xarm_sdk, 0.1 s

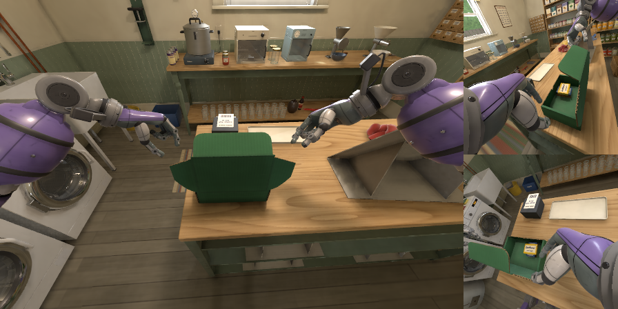R 455 -183 1103, -49 68 -55, 82 14 -55, 23, tips 15 20 125, 15 72 125, 6 43 74, -10 41 66. L 464 182 1070, -17 -32 -93, -73 68 -9, 22, tips 15 -21 124, 15 -73 125, 6 -44 75, -10 -40 66. Base. Head 0 46. Camera 141 0 1374, 70 0 -72, 0 -100 0
right.set_servo_cartesian([455.4, -183.2, 1103.2, -134.9, -38.9, 67.5])
right.set_gripper_position(200)
right.move_thumb(14.5, 20.4, 124.9)
right.move_index(15.3, 72.4, 125.0)
right.move_middle(6.0, 43.4, 74.0)
right.move_ring(-10.1, 40.6, 65.6)
left.set_servo_cartesian([464.3, 182.0, 1070.4, -174.2, -20.5, -134.9])
left.set_gripper_position(197)
left.move_thumb(14.9, -21.2, 124.1)
left.move_index(15.1, -72.9, 125.2)
left.move_middle(6.5, -43.9, 74.8)
left.move_ring(-9.9, -40.0, 65.5)
base.move(0.0, 0.0, 0.0)
head.move(0.0, 45.8)

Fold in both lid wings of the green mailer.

right.set_servo_cartesian([447.4, -194.5, 1098.1, -152.5, -40.1, 85.8])
right.set_gripper_position(199)
right.move_thumb(14.7, 20.1, 124.4)
right.move_index(15.1, 71.8, 124.9)
right.move_middle(6.0, 43.5, 74.2)
right.move_ring(-10.1, 40.8, 65.0)
left.set_servo_cartesian([448.0, 191.2, 1082.4, -180.8, -30.0, -119.0])
left.set_gripper_position(199)
left.move_thumb(15.1, -21.8, 124.1)
left.move_index(15.0, -72.3, 125.0)
left.move_middle(6.4, -44.1, 75.1)
left.move_ring(-9.9, -39.7, 65.0)
base.move(-0.1, 0.1, 0.0)
head.move(-0.1, 45.8)
